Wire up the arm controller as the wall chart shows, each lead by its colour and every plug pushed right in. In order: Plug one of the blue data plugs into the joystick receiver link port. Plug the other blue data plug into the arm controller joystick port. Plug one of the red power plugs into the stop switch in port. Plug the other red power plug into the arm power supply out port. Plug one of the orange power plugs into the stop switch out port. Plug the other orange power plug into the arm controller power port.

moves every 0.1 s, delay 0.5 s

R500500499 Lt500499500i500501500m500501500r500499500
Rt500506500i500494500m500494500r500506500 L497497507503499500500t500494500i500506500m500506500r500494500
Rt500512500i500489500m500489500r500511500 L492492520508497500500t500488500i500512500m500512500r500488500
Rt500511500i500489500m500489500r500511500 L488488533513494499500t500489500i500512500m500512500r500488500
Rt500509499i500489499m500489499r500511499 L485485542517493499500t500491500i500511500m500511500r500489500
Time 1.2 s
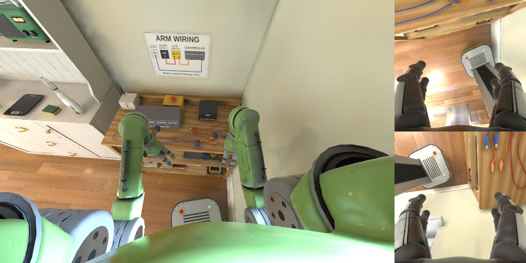C558 R537651310500600500519500598126t518426647i518574647m482574647r482426647e548617239 L452651304502600501595498468126t518574647i518426647m482426647r482574647e449616231

Rt500506500i500489500m500489500r500511500 L483483547519493499500t500494500i500511500m500511500r500489500
Rt500505500i500489500m500489500r500511500 L483483548520492498500t500495500i500511500m500511500r500489500
Rt500506500i500488500m500488500r500512500 L483483548520492497500t500495500i500511500m500511500r500489500
Rt500507500i500489500m500489500r500511500 L483483548520493497500t500493500i500511500m500511500r500489500
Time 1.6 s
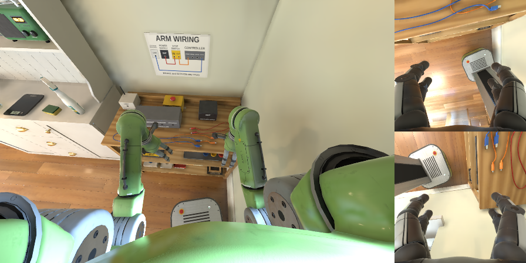C558 R537651310500600500519500598114t518435647i518565647m482565647r482435647e548617239 L450649310502600509596500471114t518565647i518435647m482435647r482565647e449617233

R500499499t500508500i500489500m500489500r500511500 L482482548520493497500t500492500i500511500m500511500r500489500
Rt500508500i500488500m500488500r500512500 L483482547520493497500t500491500i500512500m500512500r500488500
Rt500508500i500488500m500488500r500512500 L486485540518494497500t500491500i500512500m500512500r500488500
Rt500509500i500488500m500488500r500512500 L489489530514496498500t500491500i500512500m500512500r500488500
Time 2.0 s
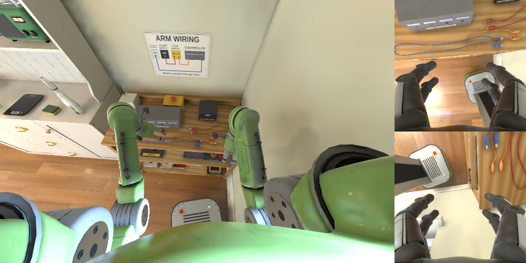C558 R537651310500600500519500598093t518443647i518552647m482552647r482448647e548617238 L443643331503594535598503483092t518557647i518448647m482448647r482552647e448624243

Rt500509500i500488500m500488500r500512500 L493493517509498499500t500492500i500512500m500512500r500488500
Rt500511500i500488500m500488500r500512500 L497496506505499499500t500490500i500511500m500511500r500489500
Rt500512500i500489500m500489500r500511500 Lt500488500i500506500m500506500r500494500
Rt500512500i500494500m500494500r500506500 Lt500488500i500504500m500504500r500496500
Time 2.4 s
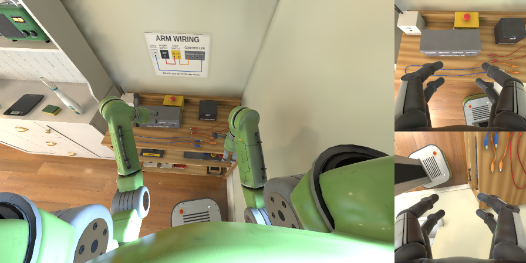C558 R537651310500600500519500598070t518453647i518539647m482539647r482461647e548617239 L436635352503581558600501494069t518547647i518461647m482461647r482539647e446628252

Rt500512500i500496500m500496500r500504500 Lt500497499i500503499m500503499r500497499
Rt500502499i500496499m500496499r500504499 Lt500495498i500510497m500510497r500490497
Rt500507498i500487496m500487496r500513496 L501500499t500496500i500501500m500501500r500499500
Rt500504500i500499500m500499500r500501500 L501500498
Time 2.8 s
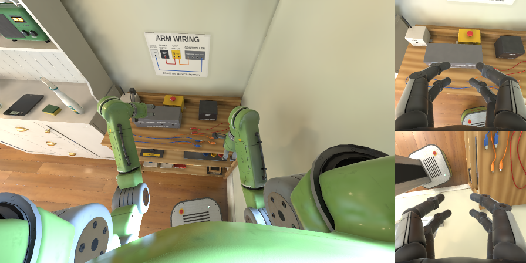C558 R537651310500600500519500598044t518465647i518525647m482525647r482475647e548616238 L433633359503575567600500496044t518535647i518475647m482475647r482525647e445629255

Rt500506499i500494498m500494498r500506498 Lt500497501
Rt500511497i500488495m500488495r500512495
Rt500500501i500505501m500505501r500495501
Rt500498502
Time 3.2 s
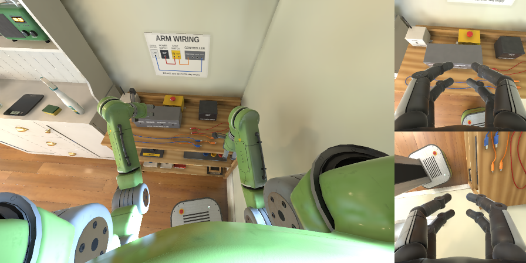C558 R537651310500600500519500598027t518476646i518518646m482518646r482482646e548616239 L433633359502574567600500496029t518527646i518481645m482481645r482519645e444629255

B501501499
B505508493
B512520483
B521533473
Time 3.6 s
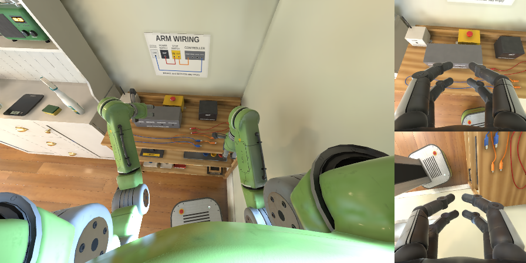C558 R537651310500600500519500598012t518483645i518511644m482511644r482489644e548616238 L433633359502574567600500496028t518523647i518478647m482478647r482522647e445630254

B527542465
B531547460
B532548460
B530545462
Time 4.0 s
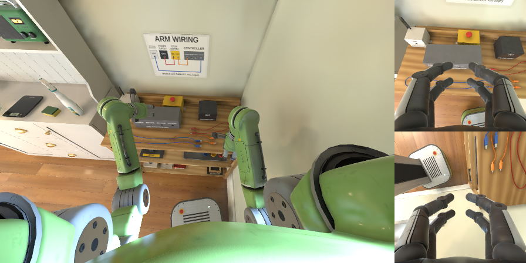C558 R536651310499600500519500598021t518481647i518519646m482519646r482481646e547617239 L433632359502574567600500497028t518523647i518478647m482478647r482522647e444630254

B524537468
B517526477
B509513488
hold
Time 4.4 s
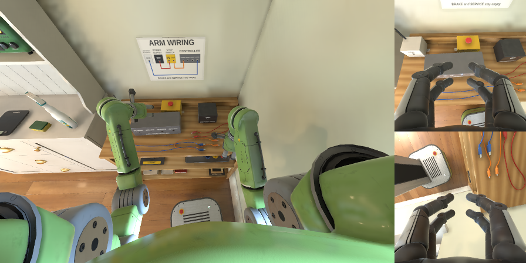C558 R536651310500600500519500598022t518481647i518519646m482519646r482481646e548617239 L432633359502574567600500497028t518523647i518478647m482478647r482522647e444630255

hold
hold
hold
hold
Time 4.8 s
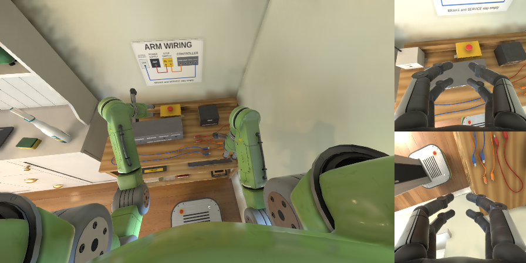C558 R538651309500600500519500598022t518481647i518519646m482519646r482481646e551616237 L435633358503575567600499496028t518523647i518478647m482478647r482522647e448629252

hold
hold
hold
hold
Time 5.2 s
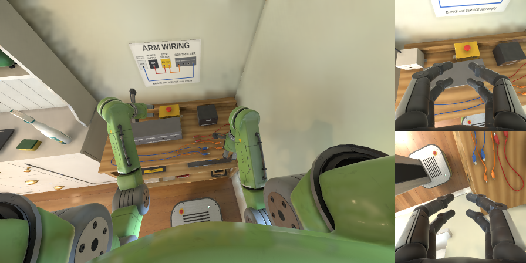C558 R536651310499600500519500598022t518481647i518519646m482519646r482481646e547617239 L433632359502574567600500496028t518523647i518478647m482478647r482522647e443630255

hold
R502500500500499499500
R503501501501498498500
R506502502501496497500 L499500500
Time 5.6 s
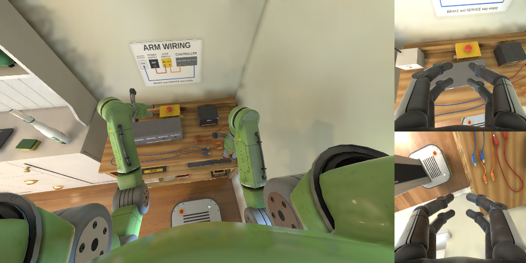C558 R537651310500600500519500598022t518481647i518519646m482519646r482481646e549616238 L433633359503574567600500496028t518523647i518478647m482478647r482522647e445630254

R510502503502494495500
R514503505503492493500
R517503506503491491500
R519503508503489489500e500502499
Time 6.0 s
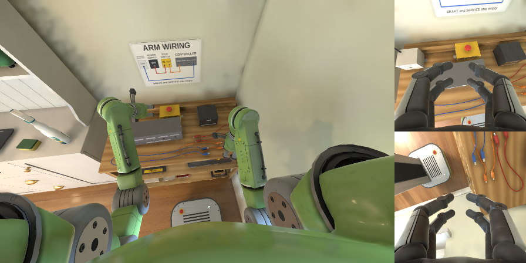C558 R537651310501600500518500598022t518481647i518519646m482519646r482481646e548616239 L433633359502574567600500497028t518523647i518478647m482478647r482522647e444630255

R521503511504486487500e501502499
R523502513504484486500e501503498
R525500516504483484500
R526498518505482482500
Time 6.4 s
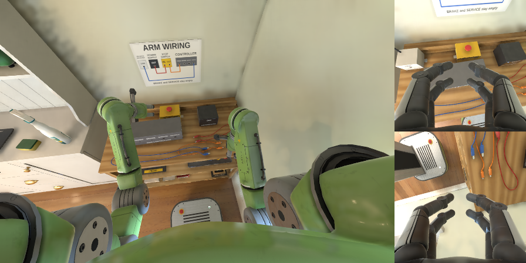C558 R542653312509600504508496600022t518481647i518519646m482519646r482481646e548618238 L433633359503574567600500496028t518523647i518478647m482478647r482522647e445630254

R525495521505480481500
R524492524505478479500
R523489528505476477500
R521486531505475475500e501506497
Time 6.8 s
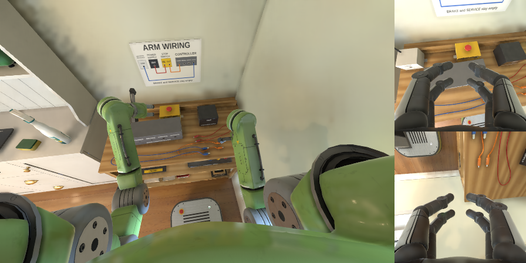C558 R552653318525596512486491599022t518481647i518519646m482519646r482481646e548619238 L433633359502574567600500497028t518523647i518478647m482478647r482522647e445629254

R516482532505475474500
R510479534505474473500
R505475536505473471500
R498473536505472469500
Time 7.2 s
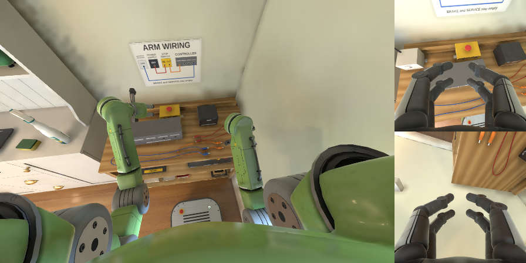C558 R564651328545584529454494589022t518481647i518519646m482519646r482481646e548622238 L433633359502574567600500497028t518523647i518478647m482478647r482522647e445629254

R490471535506472468500
R482470534506472466500
R474469532506472465500e501511497 Le500499500
R466469528507472465500
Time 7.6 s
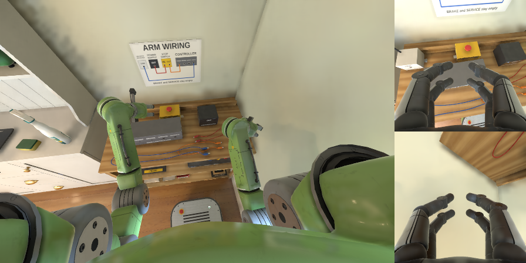C558 R570643344558561553426513566022t518481647i518519646m482519646r482481646e549625238 L433633359502574567600500496028t518523647i518478647m482478647r482522647e445630254

R460466524509473464500
R456461520512475463500
R454457515515477462500
R452457510517478462500
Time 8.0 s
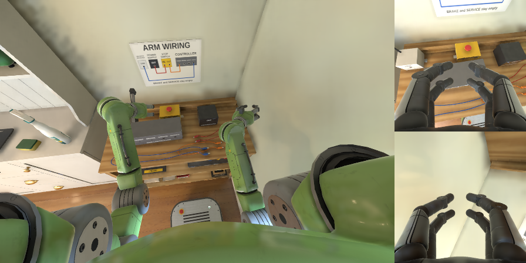C558 R565630360553529580420548536022t518481647i518519646m482519646r482481646e549628237 L433633359502574567600500497028t518523647i518478647m482478647r482522647e445629254

R448463504516479462500
R444472498516480461500
R441483493515480461500
R441493490514480462500
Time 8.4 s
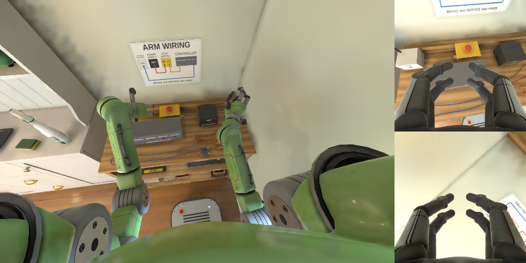C558 R547613371527495596446582519022t518481647i518519646m482519646r482481646e549631237 L433632359502574567600500497028t518523647i518478647m482478647r482522647e445629254

R443503486513480462500
R447513483512481462500
R453521482511481463500
R462524484509483464500
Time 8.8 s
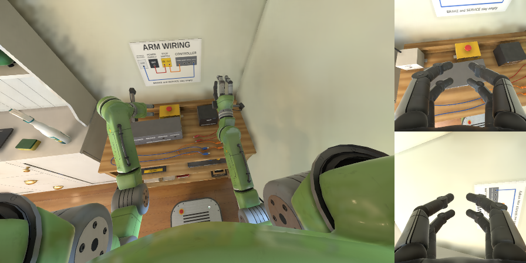C558 R523598372487469594490595530022t518481647i518519646m482519646r482481646e549634239 L433632359502574567600500497028t518523647i518478647m482478647r482522647e445629254

R474525489507485466500
R486526495504487468500
R498528499502490468500
R507531502500493469500
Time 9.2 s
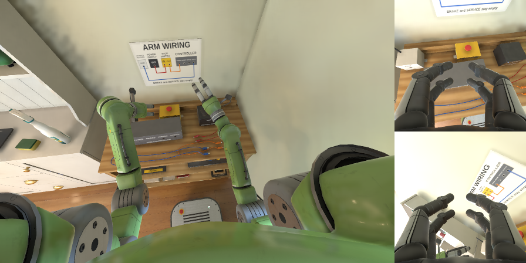C558 R498601366446472579530582549022t518481647i518519646m482519646r482481646e548636242 L433632359502574567600500497028t518523647i518478647m482478647r482522647e445629254

R514531503498495470500
R520531503497496472500
R525529503496498474500
R528526503495500475500
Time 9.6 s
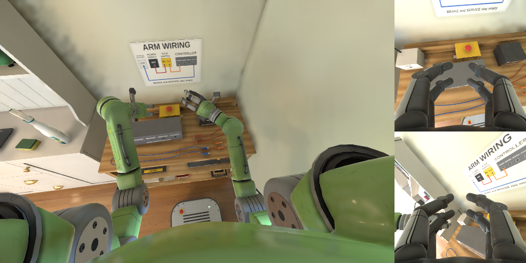C558 R488612362425493566550559563022t518481647i518519646m482519646r482481646e547636247 L433632359502574567600500497028t518523647i518478647m482478647r482522647e445629254

R531524502494501477500
R531520501494501479500
R531517501495501481500
R529513500495502484500
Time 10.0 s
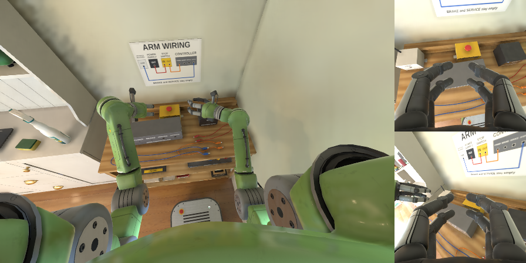C558 R495628364425531559567532567022t518481647i518519646m482519646r482481646e547633253 L433632359502574567600500496028t518523647i518478647m482478647r482522647e445629254

R526510499495503487500
R522508499496502488500
R518506499497502491500
R513504499498501493500
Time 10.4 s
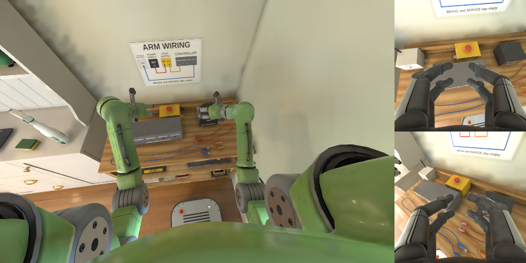C558 R508639365441558556575514565022t518481647i518519646m482519646r482481646e547630257 L433632359502574567600500496028t518523647i518478647m482478647r482522647e445629254

R509502498499501496500
Re500516510
R501499499500500499500
hold
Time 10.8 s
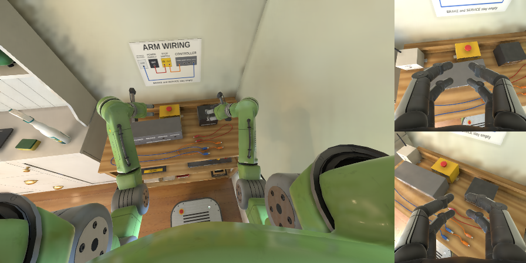C558 R519644365454571553578503563022t518481647i518519646m482519646r482481646e547628259 L433632359502574567600500496028t518523647i518478647m482478647r482522647e445629254

hold
hold
hold
R500500498
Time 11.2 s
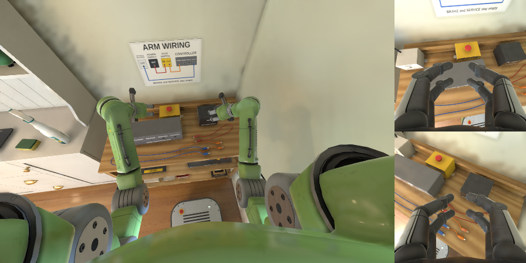C558 R523645365459574553579500561022t518481647i518519646m482519646r482481646e547628260 L433632359502574567600500496028t518523647i518478647m482478647r482522647e445629254

R500499497
hold
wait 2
R500502499 L500502499
R500508499e500508501 L500508499e500508501
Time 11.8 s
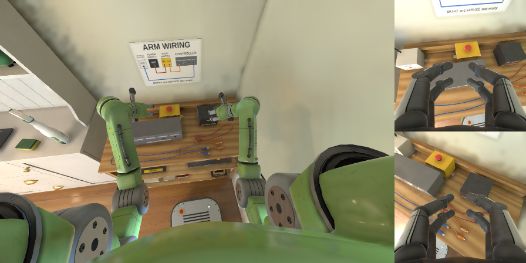C558 R523645365459574553579500562022t518481647i518519646m482519646r482481646e547629261 L433632359502574567600500496028t518523647i518478647m482478647r482522647e445629254

R500516499e500516501 L500516499e500517501
R500522499e500522501 L500522499e500522500
R500525499e500523500 L500525499e500523499
R500523499e500522500 L500524499e500523499
R500522499e500522501 L500522499e500522500
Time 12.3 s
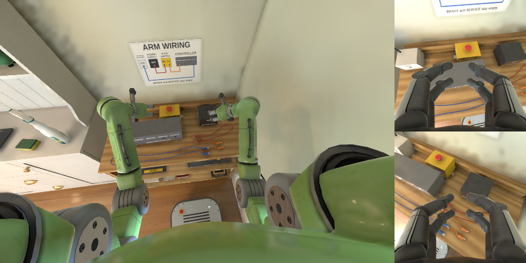C558 R523645364459574553579500562022t518481647i518519646m482519646r482481646e547628260 L433633359503574567600500496028t518523647i518478647m482478647r482522647e445629254

R500521499e500522501 L501520499e500521500
R500520499e500521501 L501520498e500521501
R500518499e500520501 L500519499e500521501
R500515499e500519502 L500515499e499519503
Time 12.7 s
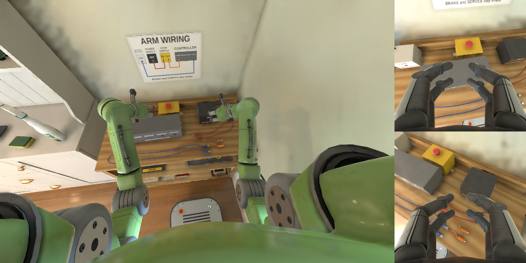C558 R523646364459574553579500562022t518481647i518519646m482519646r482481646e547628260 L433634359502574567600500497028t518523647i518478647m482478647r482522647e445628253

R500507499e500512503 L500507499e499511503
hold
hold
hold
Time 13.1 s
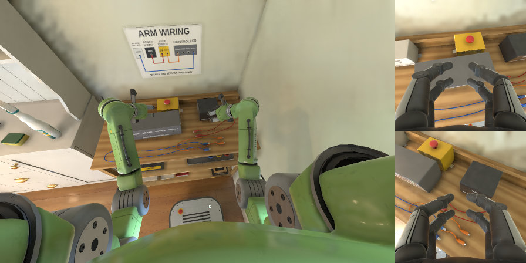C558 R522646365459574553579500562022t518481647i518519646m482519646r482481646e547629260 L433634359502574567600500497028t518523647i518478647m482478647r482522647e445629253

hold
R498503514499496493500 L500499517504502499500
R495505526497490486500 L503498534509503499500
R494513523496485481500 L514495541513505498500
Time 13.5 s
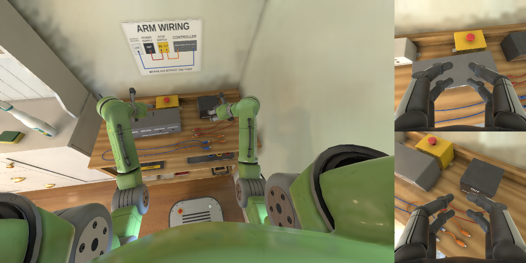C558 R522644364459574553579500562022t518481647i518519646m482519646r482481646e547629260 L433632359503574567600500496028t518523647i518478647m482478647r482522647e445629254

R496521508495483479500 L528492535516506498500
R499522482494481478500 L539488505518506498500
R502518459493480478500 L545487471518505498500
R504514448492479480500 L538489447518505498500
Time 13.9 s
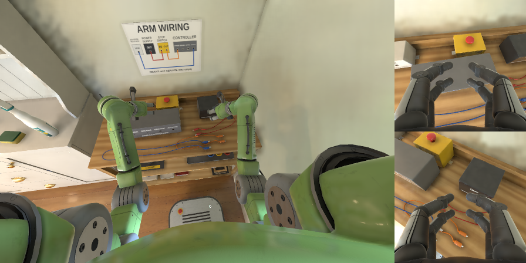C558 R522646369462577550576495565022t518481647i518519646m482519646r482481646e547628264 L433632364504572570600499495028t518523647i518478647m482478647r482522647e444629256

R504511446491478481500 L528494440517506498500
R504510448489478482500 L517498450514505498500
R504510451487478483500 L510500467510503498500
R504518456486477484500 L505500484
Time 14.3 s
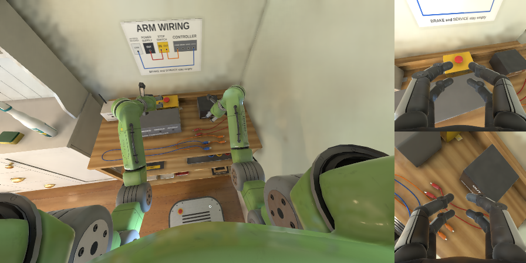C558 R521655366477591535552482583022t518481647i518519646m482519646r482481646e544625272 L446628371512555583599498487028t518523647i518478647m482478647r482522647e446632255

R504526463486478485500 L502500495502501500500
R502527477489486490500e498508496 Le500499499
R501524490494493496500e498506501 Le500503501
R500514498e499506502 Le500502501
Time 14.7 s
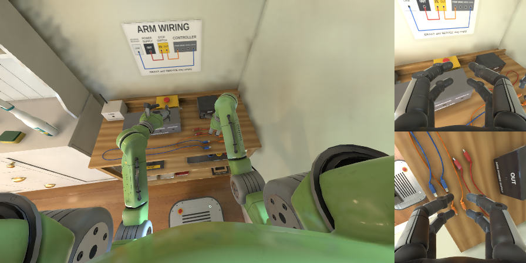C558 R523660346495598518517483597022t518481647i518519646m482519646r482481646e543625266 L457625352519535592598500480028t518523647i518478647m482478647r482522647e449638229

Re500503501
R500499499500500500500
hold
R500501499
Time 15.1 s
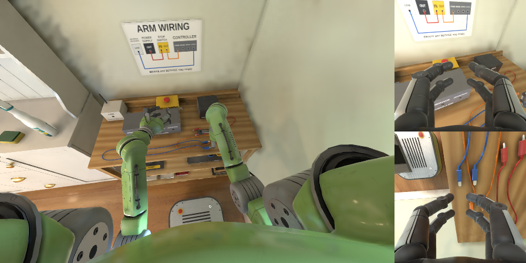C558 R525669332510599502490499599022t518481647i518519646m482519646r482481646e543625259 L458625349520532593598500479028t518523647i518478647m482478647r482522647e450638221

R499509500
R497517500
R496521500
R497521500501499500500
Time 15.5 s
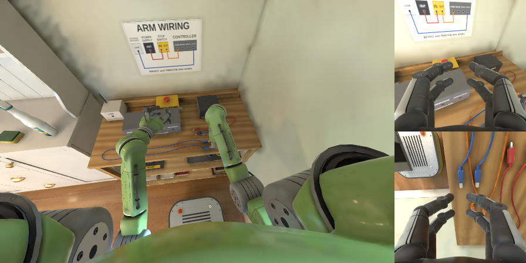C558 R525671332510599501489500599022t518481647i518519646m482519646r482481646e542626260 L458624349520532593598500479028t518523647i518478647m482478647r482522647e450638222

R498517500
R499513499
R500509499500500500500
R501505499
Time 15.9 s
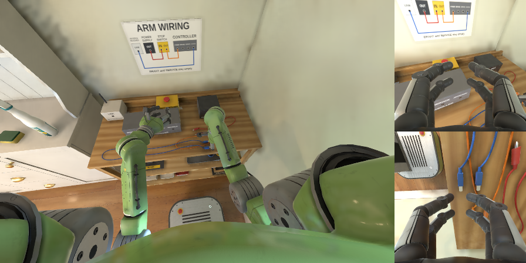C558 R524676332510599501489501599022t518481647i518519646m482519646r482481646e542628260 L458625349520532593598500479028t518523647i518478647m482478647r482522647e450638222

hold
R500501499
hold
hold
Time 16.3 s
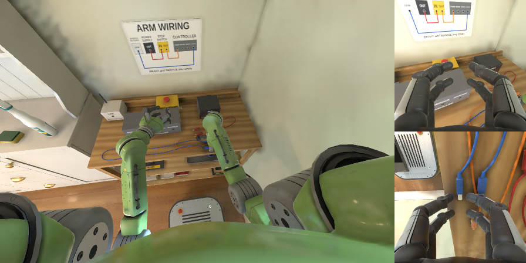C558 R524684332511599501488500599022t518481647i518519646m482519646r482481646e542631259 L458625349520532593598500479028t518523647i518478647m482478647r482522647e450638222

Rt500506500i500496500m500496500r500504500
hold
Ri500496500m500495500r500505500
Rt500506499i500495500m500495500r500505500
Rt500506499m500495500r500505500
Rt500505500i500495500m500495500r500505500
R501501499t500504500i500496500m500495500r500505500
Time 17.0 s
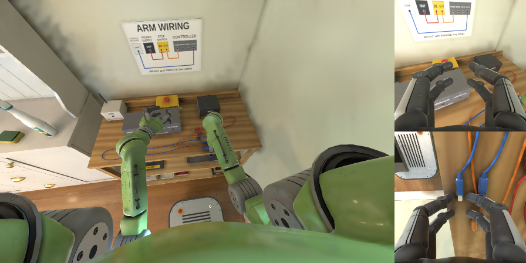C558 R523684332510599501488500599022t518481647i518519646m482519646r482481646e542631260 L458625349520532593598500479028t518523647i518478647m482478647r482522647e450638222

Rt500499500i500501500m500495500r500505500
Ri500501500m500495500r500505500
Rt500501500i500498500m500499500r500501500
Rt500508497i500489496m500491495r500509495
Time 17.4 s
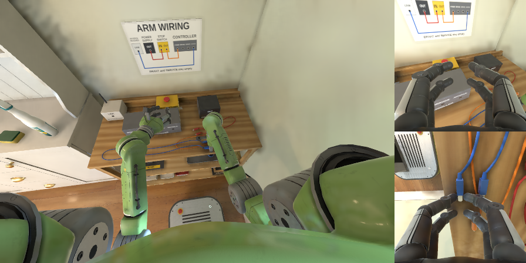C558 R523684332510599501488500599008t518489646i518513646m482513646r482487646e542631260 L458625349520532593598500479028t518523647i518478647m482478647r482522647e450638222

Rt500515494i500479491m500482490r500518490
Rt500519490i500474486m500476485r500524485
Rm500477487r500523487
Rt500517491
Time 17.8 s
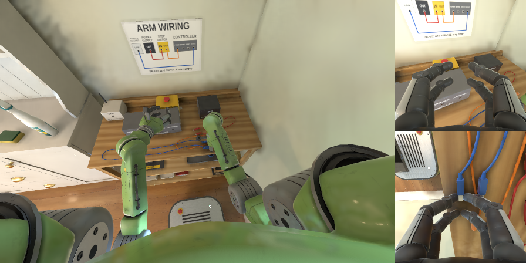C558 R524684332510599501488500599007t518490646i518513646m482507647r482493647e542631259 L458625349520532593598500479028t518523647i518478647m482478647r482522647e450638222

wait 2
R500496499
R500491499
R500485499
R501481499
R500476499
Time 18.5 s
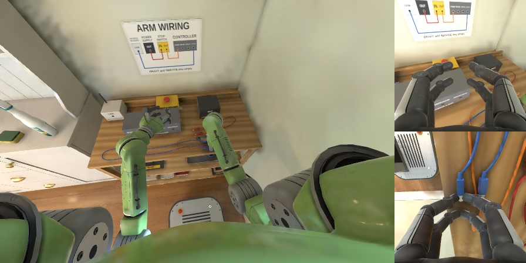C558 R524684332510599501488500599002t518493646i518511646m482505645r482495645e542631259 L458625349520532593598500479028t518523647i518478647m482478647r482522647e450638222

R499471500500499501500e499490503
R497464502502494508500e502491501
R493461506505489515500e504491499 Le500502501
R483467512508485520500e504498502 Le500502501
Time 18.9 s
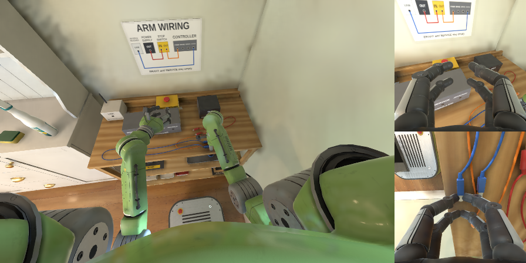C558 R524681332511599501488500599002t518493646i518511646m482505645r482495645e542630259 L458625349520532593598500479028t518523647i518478647m482478647r482522647e450638222

R474476519510482523500
R470483523512481524500
R468487525513482523500
R467489525515483523500
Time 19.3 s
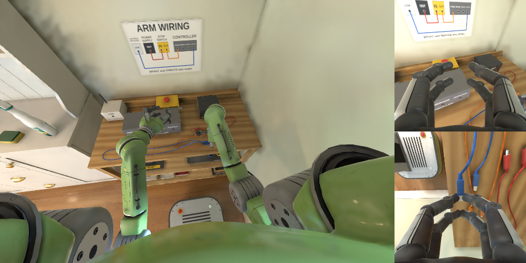C558 R523669333506600503484498599002t518493646i518511646m482505645r482495645e543626260 L458625349520532593598500479028t518523647i518478647m482478647r482522647e450638221

R467489525517483523500
R467489524520484523500
R467490524521486523500
R466491525522487522500
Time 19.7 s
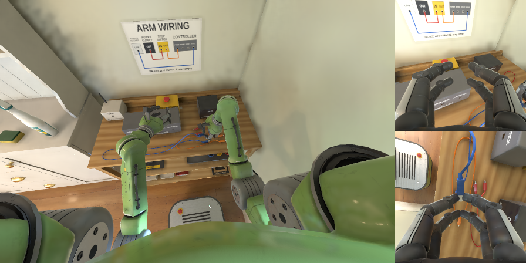C558 R512657341472595514464476590002t518493646i518511646m482505645r482495645e544627262 L458624349520532593598500479028t518523647i518478647m482478647r482522647e450638222

R465491526523489522500
R465491525524490522500
R466492525524492521500
R466492525525494521500
